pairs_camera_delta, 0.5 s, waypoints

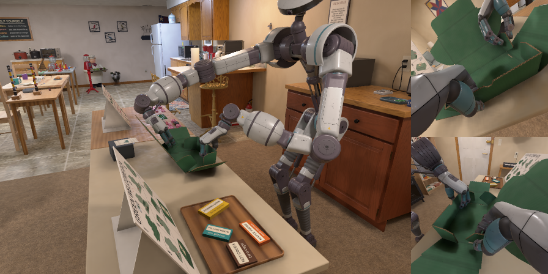R -184 25 1428, 44 76 48, 33 36 -87, 14, tips 22 40 153, 30 76 155, 6 74 155. L 16 104 1347, 0 94 34, 90 -15 41, 0, tips 19 -45 153, 26 -62 153, 6 -63 152. Base. Camera 586, -2 -94 -35

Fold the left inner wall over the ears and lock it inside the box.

R: position x=+5 y=+11 z=+6 rotation rx=+0.0 ry=+0.0 rz=-0.1 grip=-10 thumb thumb_x=+0 thumb_y=+3 thumb_z=-1 index index_x=+0 index_y=-11 index_z=+0 middle middle_x=+0 middle_y=-4 middle_z=-1 | L: position x=+2 y=+9 z=+3 rotation rx=-0.2 ry=+0.4 rz=-1.0 thumb thumb_x=+6 thumb_y=-30 thumb_z=-12 index index_x=+3 index_y=+16 index_z=-7 middle middle_x=+0 middle_y=+5 middle_z=-2
